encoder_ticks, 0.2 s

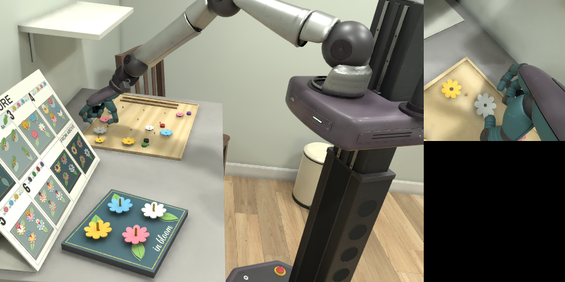R joints 52 82 17 53 24 19 -65, 608 -421 854, 0 0 -100, 99 -17 0, 28, tips 16 17 107, 16 76 107, 6 43 74, -10 40 66, -22 39 59. Torso joints 830. Base. Camera 660 720 1429, -33 -82 -48, -94 31 11
2638,2976,2244,2653,2320,2267,1313,28,16,17,107,16,76,107,6,43,74,-10,40,66,-22,39,59,830,0,0,2048

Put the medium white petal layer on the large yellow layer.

2638,2995,2247,2637,2319,2264,1308,28,16,17,107,16,76,107,6,43,74,-10,40,66,-21,39,59,830,0,0,2048
